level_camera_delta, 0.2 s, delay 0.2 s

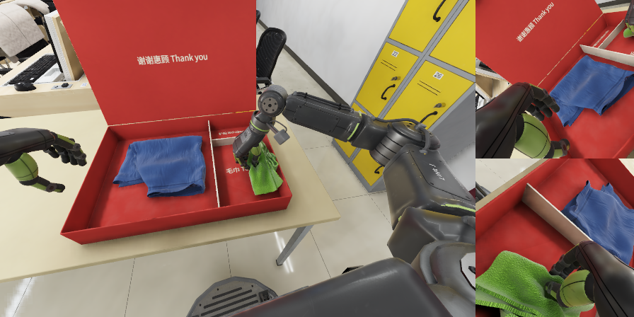R 47 465 384, 27 96 5, -94 28 -21, 2, tips 17 42 123, 20 60 127, 3 58 127, -12 50 122, -28 51 109. L -335 291 218, 1 100 10, -12 10 -99, 44, tips 14 -17 124, 21 -76 125, 4 -77 125, -13 -77 121, -28 -79 110. Base. Head -16 49. Camera 522, 0 75 66, 100 0 0

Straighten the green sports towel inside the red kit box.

R487469501499501504498t504533482i500475489m502487494r500500499l500500500 L539492497497527500501t500500500i500500500m500500500r500501500l500501500 B500500500
